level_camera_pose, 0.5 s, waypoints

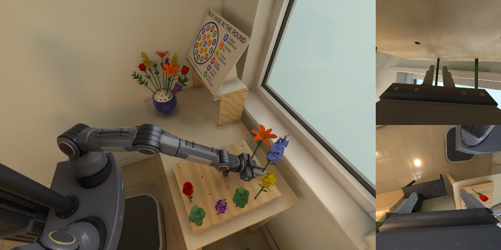R -155 398 -113, 0 100 0, -20 0 98, 110. L 296 774 342, 86 50 -1, 1 0 100, 21. Base. Camera 806, -4 77 63, 100 6 0
R461599222500600500480500598110 L574694335586550499501500600021 B500500500

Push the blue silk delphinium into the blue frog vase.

L576694335587550499501500600000
